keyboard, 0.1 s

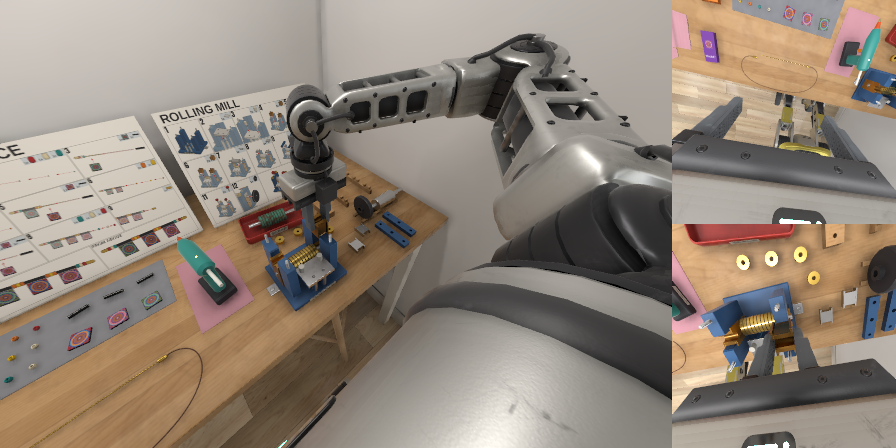R -38 327 326, 0 100 0, 77 0 64, 27. L -353 111 18, 0 100 0, 76 0 64, 110. Base. Head -40 46. Camera 463, 0 72 69, 100 0 0

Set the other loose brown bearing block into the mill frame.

R> f4 x27
